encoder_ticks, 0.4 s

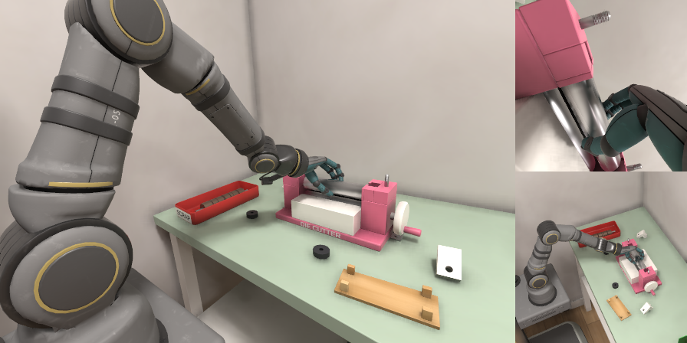R joints 2 17 2 119 -127 33 115, 571 -91 95, 34 -50 -80, 91 -6 42, 34, tips 12 15 104, 18 61 106, 3 62 106. Torso joints 499. Base. Camera 21 -308 313, 74 62 -28, 62 -78 -8
2073,2247,2072,3404,602,2428,3358,34,12,15,104,18,61,106,3,62,106,499,0,0,2048

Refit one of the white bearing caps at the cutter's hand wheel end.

2059,2185,2062,3399,805,2440,3228,64,13,-1,104,18,79,106,3,80,106,499,0,0,2048
